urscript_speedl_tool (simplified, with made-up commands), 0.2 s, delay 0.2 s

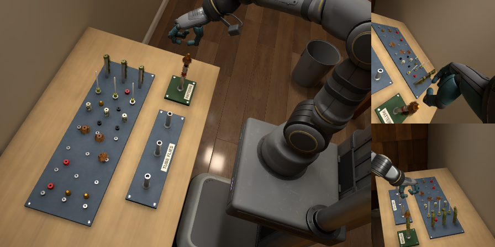R 88 588 623, -4 100 -1, -100 -4 -2, 7, tips 14 24 90, 15 51 91, 5 37 62. Base. Camera 802, 14 84 53, 99 -16 0

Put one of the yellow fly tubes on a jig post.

speedl(in_tool([0.061, 0.174, 0.140, -0.03, 0.01, -0.20]), a=5)
rq_move(235)
set_thumb([0.001, 0.005, -0.003])
set_index([0.000, 0.000, 0.000])
set_middle([0.000, 0.000, 0.000])
set_base([0.000, 0.000, 0.00])
